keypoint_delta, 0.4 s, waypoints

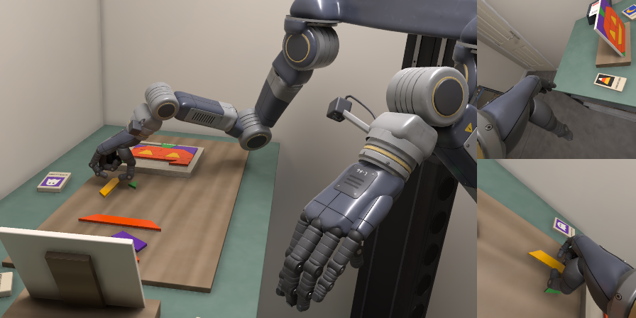R -272 484 1098, 0 100 0, -99 0 15, 14, tips 17 26 107, 17 68 107, 7 43 74, -10 40 66, -22 39 60. L 123 319 492, 0 100 0, 80 0 60, 96, tips 15 12 123, 21 -106 124, 4 -106 125, -13 -107 122, -28 -104 102. Base. Camera 517, 2 35 94, 100 -7 0

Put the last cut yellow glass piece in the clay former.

R491520493505499497496499498t500499500i500500500m500500499l501500499 L500500500 B500500500
